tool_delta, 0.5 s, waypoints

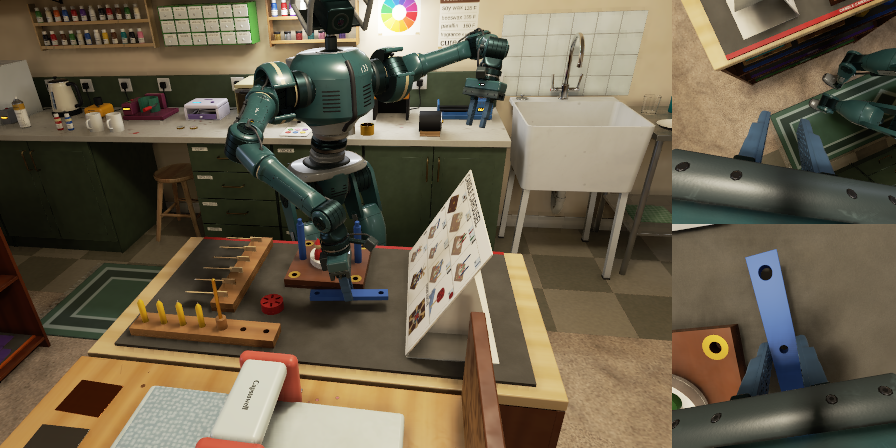R -1 681 938, 18 98 -1, -5 0 -100, 29. L 397 404 1373, -23 95 -22, -70 0 71, 32. Base. Camera 734, -2 47 88, 100 5 0

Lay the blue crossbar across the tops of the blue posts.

R484387381499500511471 L500500500 B500500500
